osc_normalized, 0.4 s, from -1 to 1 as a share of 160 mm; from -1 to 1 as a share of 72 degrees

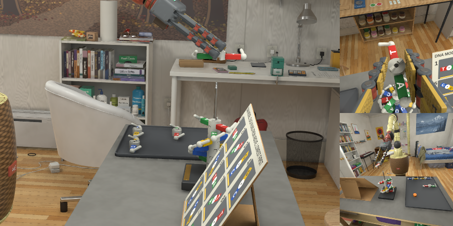R 732 -29 359, 81 -17 -56, -20 -98 0, 30. Camera 696 -1428 527, -5 97 -24, 100 6 3

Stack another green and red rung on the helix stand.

[0.002, -0.049, -0.173, -0.001, 0.011, -0.193, 0.99]
